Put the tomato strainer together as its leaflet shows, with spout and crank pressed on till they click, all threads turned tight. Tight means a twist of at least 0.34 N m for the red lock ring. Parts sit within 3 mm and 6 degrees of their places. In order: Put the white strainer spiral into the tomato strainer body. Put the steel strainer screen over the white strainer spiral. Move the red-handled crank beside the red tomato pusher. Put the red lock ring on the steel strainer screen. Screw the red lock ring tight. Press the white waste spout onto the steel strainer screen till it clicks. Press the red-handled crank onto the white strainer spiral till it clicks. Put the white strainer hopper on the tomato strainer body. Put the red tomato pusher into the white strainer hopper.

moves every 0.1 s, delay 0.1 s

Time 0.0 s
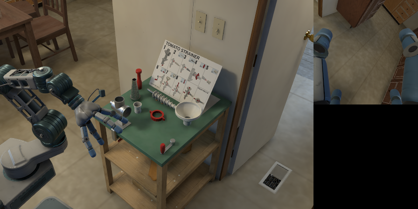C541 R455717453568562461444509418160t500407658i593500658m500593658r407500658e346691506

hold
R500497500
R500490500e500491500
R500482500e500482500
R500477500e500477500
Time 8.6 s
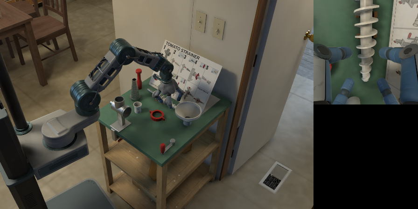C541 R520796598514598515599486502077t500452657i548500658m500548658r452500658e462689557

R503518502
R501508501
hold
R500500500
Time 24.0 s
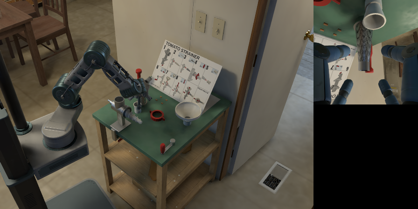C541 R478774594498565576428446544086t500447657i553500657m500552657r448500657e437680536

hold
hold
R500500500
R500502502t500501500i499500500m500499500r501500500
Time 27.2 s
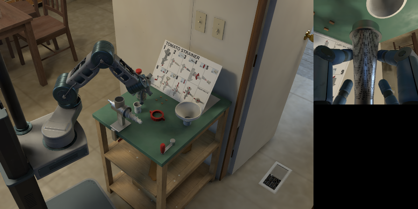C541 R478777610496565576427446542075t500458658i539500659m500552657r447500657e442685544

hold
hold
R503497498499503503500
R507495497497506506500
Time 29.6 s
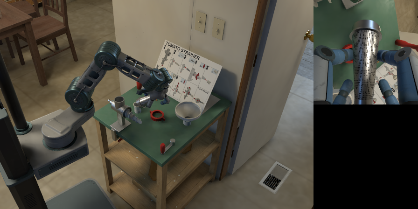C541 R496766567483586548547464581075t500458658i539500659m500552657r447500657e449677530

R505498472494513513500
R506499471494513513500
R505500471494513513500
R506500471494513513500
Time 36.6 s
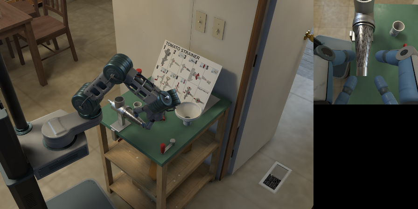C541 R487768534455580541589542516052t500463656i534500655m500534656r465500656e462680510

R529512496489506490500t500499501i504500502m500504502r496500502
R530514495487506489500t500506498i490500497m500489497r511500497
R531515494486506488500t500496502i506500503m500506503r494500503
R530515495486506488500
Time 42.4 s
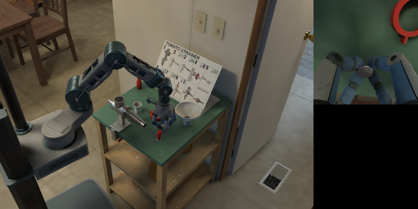C541 R510797548501600500596499527019t500480656i520500656m500518656r480500657e456684542

R486497528500480500500i462498472r541498468
R487497527500481499500i462498472r541498468
R487497527501481500500i462498472r541498468
R488496527501480500500i462498472r541498468
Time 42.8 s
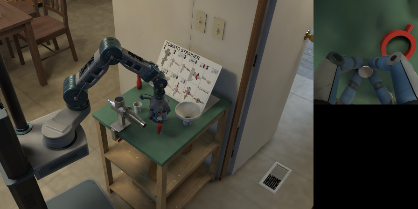C541 R504795560502600500584498554019t500480656i520500656m500518656r481500657e450683548

R489497525500480500500i462498472r541498468
R489497524500480499500i462498472r541498468
R489497524500480499500i462498472r541498468
R489497524500480500500i462497472r541498468
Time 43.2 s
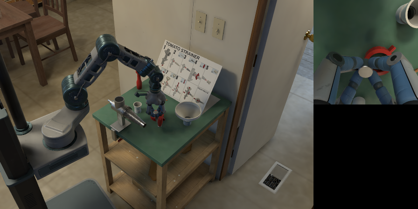C541 R499794571502600501565498576019t500480656i520500656m500518656r481500657e446682553

R490497523500481500500i462497472r541498468
R490496523500481499500i462497472r541497468
R490496523500480499500t500527484i462497472r541497468
R490497523500480500500i462497472r541497468
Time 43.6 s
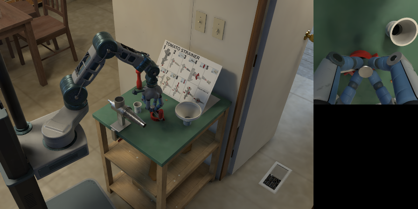C541 R494792581503600502540497592019t500480656i520500656m500518656r481500657e443681557

R490498523500480500500i462497472r541497467
R489498524500480500500i462497472m499466476r541497467
R488497524501480499500i462497472r541497467
R488498524501480499500i462497472r541497467
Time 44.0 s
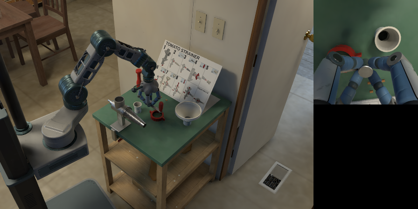C541 R490792591502600502511497599019t500480656i520500656m500518656r480500657e440681561

R488498525500481499500i462497472r541497467
R487499526500481500500i462497472m499466476r541497467
R486500526500480500500i462497472m499466476r541497467
R485501526500480499500i462497472m499466476r541497467
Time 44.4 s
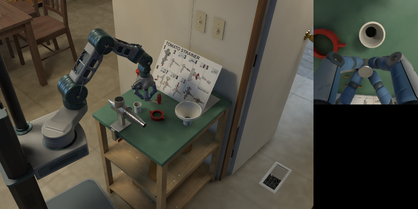C541 R484791602502600504482497598019t500480656i520500656m500518656r481500657e437681566

R483502528500480499500i462497472r541497467
R479506530500480499500i462497472r542497467
R476511530501481500500i462497472r542497467
R476515527501484500500i462497472r542497467e490510518
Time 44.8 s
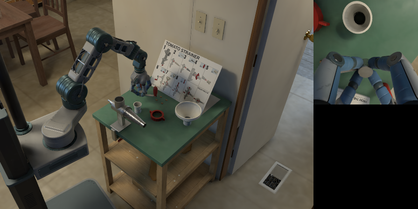C541 R476793614502600504454497589019t500480656i520500656m500518656r481500657e434683571

R481518522500487499500i462497472m499466477r542497466
R489520512500493499500i462497472r542497466
R496520504i462497472m499467477r542497466
R500515500501500500500i462497472m499467477r542497466
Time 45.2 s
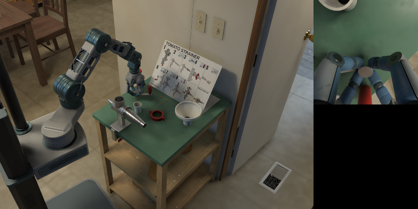C541 R469801622501600504441497580019t500480656i520500656m500518656r481500657e432688579

R500509500i462497472m499467477r542497466
R500504499i462496472m499467477r542497466
Ri462496472m499467477r542497466
Ri462496472m499467477r542497466
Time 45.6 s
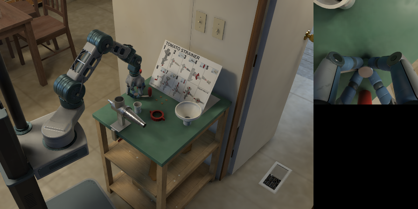C541 R469804622501600505440497580019t500480656i520500656m500518656r481500657e433690580

Ri462496472r542497466
Rt500509494i481498489m500487492r523498485
Rt500489497i507500499m500507499r493500499
R500501500t500490496
Rt500490496i507500499m500507499r493500499
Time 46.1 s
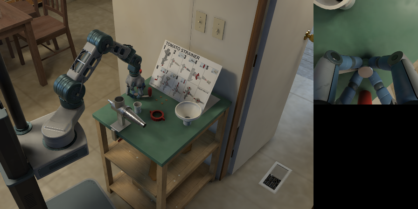C541 R469805621501600505441497580026t500476654i522500655m500521655r479500656e433690580

Rt500488501i507500498m500507498r492500499
Rt500493504i511500501m500511501r489500501
Rt500496505i510500502m500511503r489500502
Ri507500503r493500502
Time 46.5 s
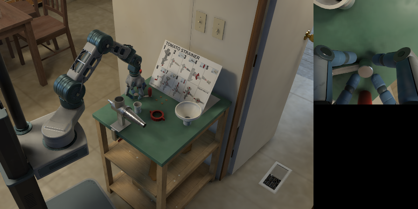C541 R469805622501600505441497580049t500463655i532500655m500531654r468500656e433690580

hold
Rt500500501m500502501
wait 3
R500490499t500494500i506500500m500506500r493500500
R501479497t500482500i518500500m500518500r481500500
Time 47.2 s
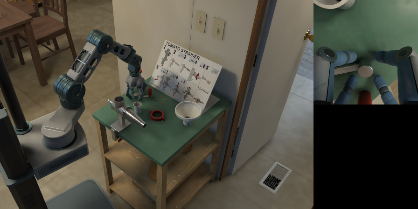C541 R469805622501600505441497580055t500463658i537500657m500537657r464500657e433690580

R505470491504499500500t500471500i529500500m500529500r470500500
R512467485508499499500t500470500i531500500m500532500r469500500
R519468477513498499500r478500500
R523471470517498499500
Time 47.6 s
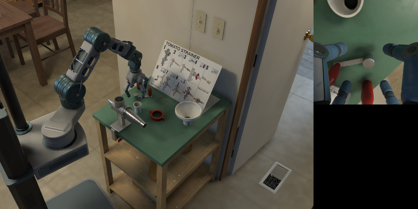C541 R472793619502599511440493580107t500436658i562500658m500562658r438500658e431682572

R526478465519498499500
R526484463519498499500i502500500
R525490462519498499500
R525494461519498499500
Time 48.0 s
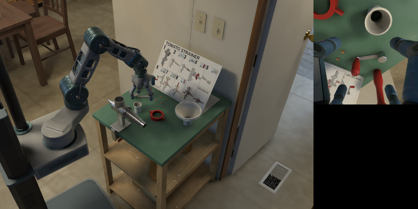C541 R482783605504593536437474573128t500427658i573500658m500574657r427500658e435674554

R525497461519498499500
R526498463519498499500e537512459
R526498466519498499500
R524499469518498499500
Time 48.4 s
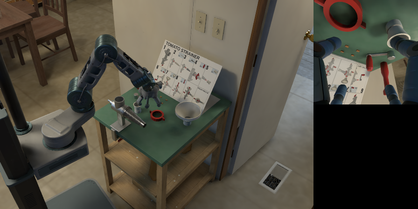C541 R493781590504580560434457562129t500427658i574500658m500574657r426500658e449676537

R520500476514498499500
R514500484510499499500
R506501493
R501501497502500500500
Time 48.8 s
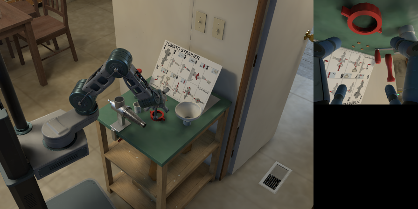C541 R501780580504566575432447550129t500426658i574500658m500574657r426500658e462683523

hold
R500500500
R500502501
R500510504
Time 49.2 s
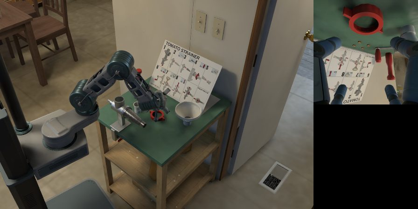C541 R502780580504564576432446549129t500426658i574500658m500574657r426500658e463683521

R500519506
R500527509
R500531510
R500526508500501500500
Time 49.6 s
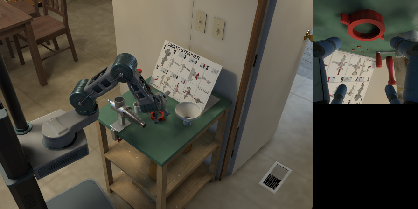C541 R502788582503564576432446549129t500426658i574500658m500574657r426500658e467688522

R500518505
R500509503
hold
hold
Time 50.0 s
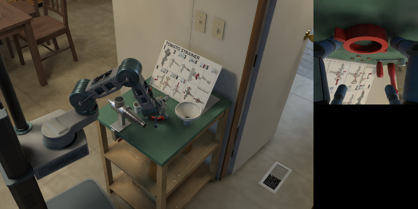C541 R502796585504564576432446549128t500427658i574500658m500574657r426500658e472694524

Rt500499500i489500500
Rt500516499i482500501
Rt500517499i483500501
hold
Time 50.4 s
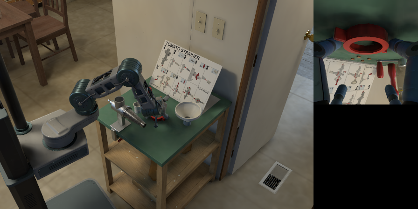C541 R502796585504565576432446550126t500430658i566500658m500574657r426500658e472694524

Rt500506499
Rt500505500i491500500
Rt500504500
Ri490500500
hold
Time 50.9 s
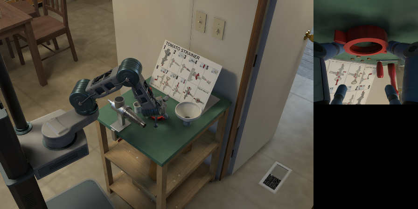C541 R502796585504564576432446549118t500437657i563500659m500574657r426500658e472694524

Ri490501500
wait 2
R500487500
R500475500
R499470500
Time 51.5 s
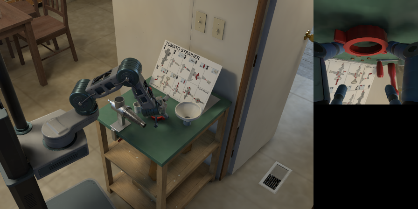C541 R502794585504564576432446549118t500437657i563500659m500574657r426500658e471693524

R499473500
R500484500
R500494500
hold
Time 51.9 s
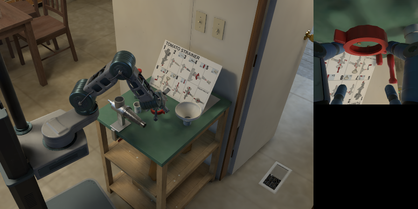C541 R501784585504565576432446550118t500437657i563500659m500574657r426500658e465685525

hold
R500498495500502503500
R501496490501504507500
R501494485501506511500
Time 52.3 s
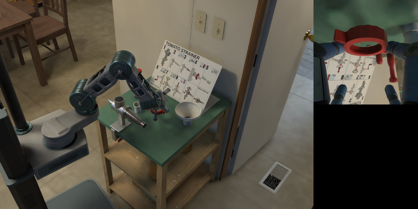C541 R502783584504565576435444551118t500437657i563500659m500574657r426500658e465685524

R501493481501508514500
R501492479501509516500
R502492478501510517500
R503493478502510517500
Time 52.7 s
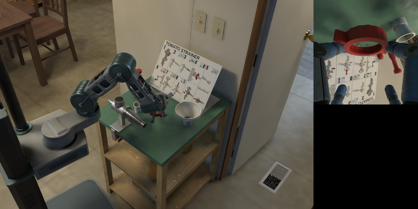C541 R502780576500564577455431557118t500437657i563500659m500574657r426500658e465684519

R503494477502509516500
R505495476501509516500
R506496475501509517500
R508498474502509517500
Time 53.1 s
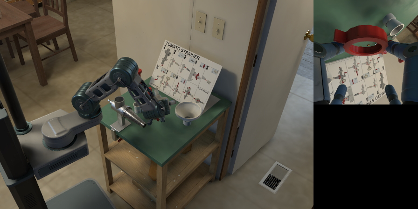C541 R504777566496562578481422560118t500437657i563500659m500574657r426500658e467685511

R509499473502509516500
R510500472501510516500
R511501472501510516500
R510502472502509516500
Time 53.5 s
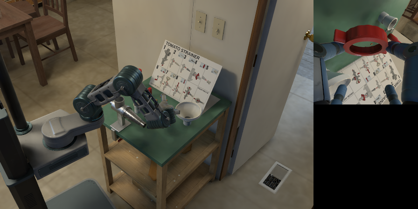C541 R508777554493559580510420559118t500437657i563500659m500574657r426500658e472688501

R509503472502509516500
R506503474502510517500
R504504476502510517500
R502505478501509516500
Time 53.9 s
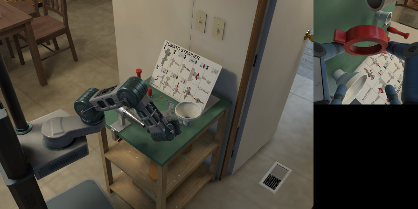C541 R511778543490555583537425554118t500437657i563500659m500574657r426500658e476694490

R501505479501509516500
R498505481502510516500
R496506481502510516500
R494506483501509516500
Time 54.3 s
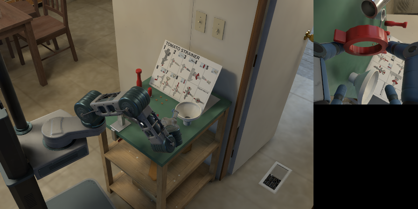C541 R511780534489551586562436546118t500437657i563500659m500574657r426500658e479699481

R494507484501509516500
R493507484501510516500
R493507483502510516500
R492506484502509516500
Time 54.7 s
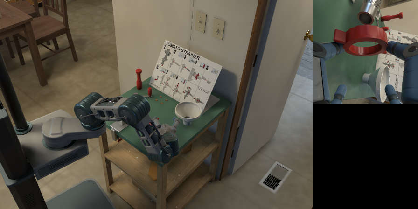C541 R508783527490547588581452534118t500437657i563500659m500574657r426500658e479702474

R490506487501508516500
R485505497501507513500
R479503506500506509500
R474500517500503505500
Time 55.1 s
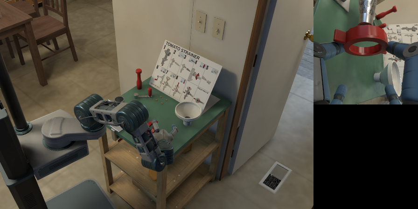C541 R503785524492543590593470523118t500437657i563500659m500574657r426500658e477705467

R472498523500501503500
R472497526
R472497526
R472497526
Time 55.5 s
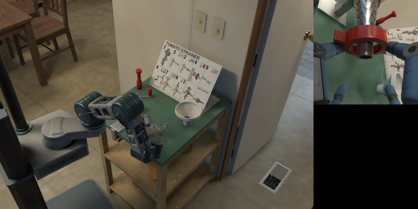C541 R491785533492542590594473521118t500437657i563500659m500574657r426500658e473698472

R472497525e490488516
R476498522e491492515
R481498518
R490498510
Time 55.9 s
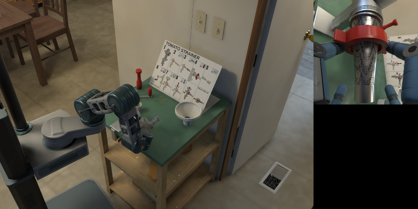C541 R480784543492543590594473521118t500437657i563500659m500574657r426500658e469693478

hold
R500500500
hold
hold
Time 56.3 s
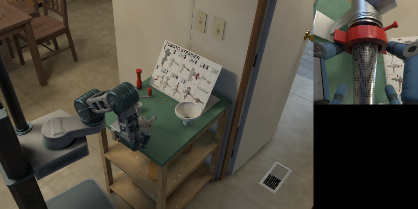C541 R479784545492543590594473521118t500437657i563500659m500574657r426500658e468692479

R498500501
R496500502500500501500
R496499503
R496499504
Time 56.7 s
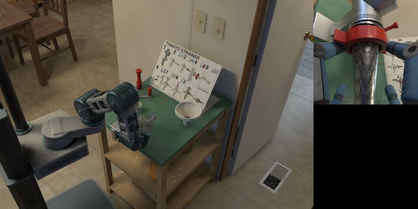C541 R478784545491543590594474521118t500437657i563500659m500574657r426500658e468692479

R496500504
R496500504
R496499504
R496499504
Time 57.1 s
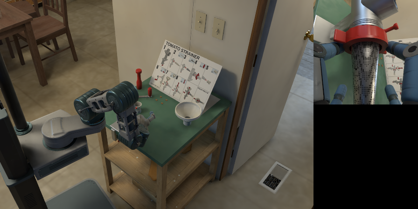C541 R476783547491542590594474521118t500437657i563500659m500574657r426500658e468692480

R496500503
R496500503
hold
hold
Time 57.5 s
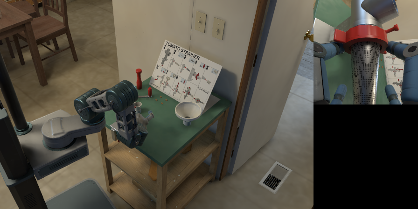C541 R474783549491543590594474521118t500437657i563500659m500574657r426500658e467691481

R500500500
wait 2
R498500501499500501500
R497500502498500502500
R497501501494500506500e491490517
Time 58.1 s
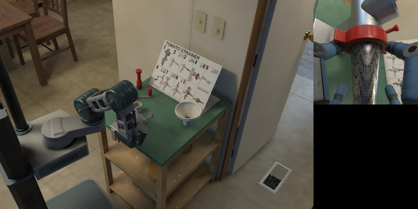C541 R474783549491543590594475521118t500437657i563500659m500574657r426500658e467691481

R497501500490499509500
R497502500487499511500
R497502499486500513500
R497502499486500514500
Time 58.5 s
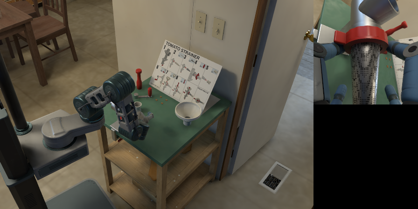C541 R473784549485553584596489524117t500438657i563500659m500574657r426500658e464685490

R497501499485499513500
R497501499485499513500
R497501499485500513500
R497501499486500514500
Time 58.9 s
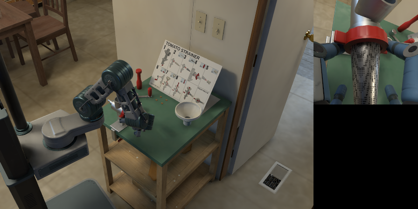C541 R472785547474565571596513524117t500438657i563500659m500574657r426500658e462680501

R497501499486500514500
R497500499485499513500
R497500499485499513500
R497500499485500513500
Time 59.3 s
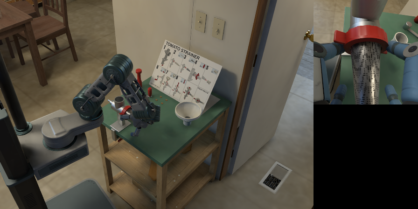C541 R471785546460572556591536518117t500438657i563500659m500574657r426500658e462679509

R497500499485500514500
R497500499485500514500
R497500499486499513500
R497500500489499510500
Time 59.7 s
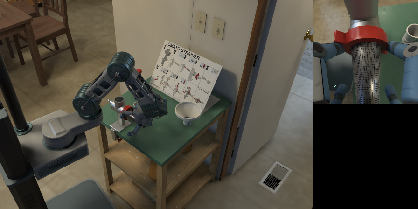C541 R469785545445573540582557508117t500438657i563500659m500574657r426500658e465681515

R498500500492500507500
hold
hold
hold
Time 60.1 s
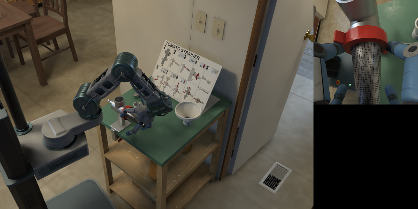C541 R469785544438571532575566501117t500438657i563500659m500574657r426500658e468683518

Rt500502500i495500500
Rt500499500i499500500
Rt500498500i502500500m500502500r498500500
Rt500496500i504500500m500505500r495500500
Rt500488500i512500500m500511500r489500500
Rt500470499i525500499m500513501r486500501
Rt500466497i522500500
Rt500475497i513500500m500506501r493500500
